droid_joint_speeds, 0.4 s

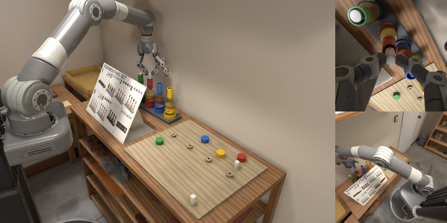R joints -40 52 -8 58 -19 82 35, 647 413 234, 4 -2 -100, 91 -42 5, 12, tips 0 -20 175, 30 94 176, 0 16 177, -30 94 176. Torso joints 810. Base. Camera 140 -897 796, 37 78 -50, 91 -42 1

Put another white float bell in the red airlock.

[0.00, 0.03, 0.01, 0.03, 0.03, -0.08, 0.03, 1.00, 0.000, 0.000, 0.000, 0.000, 0.000, 0.000, 0.000, 0.000, 0.000, 0.000, 0.000, 0.000, 0.000, 0.000, 0.000, 0.000]
